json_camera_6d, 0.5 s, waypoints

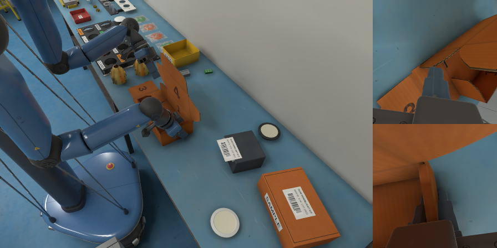R -16 35 946, 42 37 83, 50 67 -55, 13. L -133 -214 1069, 45 86 25, -22 38 -90, 0. Base. Camera 1578, 0 -64 -77
{"right": {"position": [-0.016, 0.035, 0.946], "rotation": [0.754, -0.650, -0.094, 0.505, 0.665, -0.550], "gripper": 0.013}, "left": {"position": [-0.133, -0.214, 1.069], "rotation": [0.863, -0.353, -0.362, -0.222, 0.379, -0.898], "gripper": 0.000}, "base": [0.000, 0.000, 0.000]}

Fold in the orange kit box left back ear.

{"right": {"position": [-0.016, 0.037, 0.949], "rotation": [0.748, -0.655, -0.108, 0.503, 0.666, -0.551], "gripper": 0.004}, "left": {"position": [-0.092, -0.182, 1.101], "rotation": [0.847, -0.452, -0.278, -0.114, 0.356, -0.928], "gripper": 0.000}, "base": [0.000, 0.000, 0.000]}
